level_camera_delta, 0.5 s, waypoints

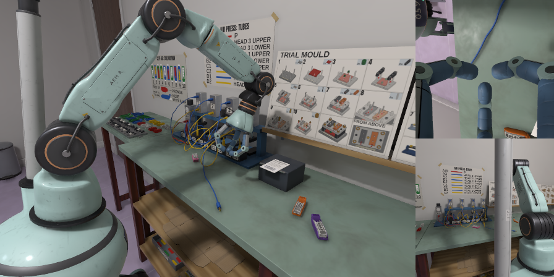R 58 311 723, -42 90 -15, 89 44 16, 20, tips 0 -18 132, 16 9 132, -15 9 133. Base. Camera 438, -1 34 94, 100 2 0

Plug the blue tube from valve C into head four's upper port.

R484527466497426502501i500500501m500500500 B500500500
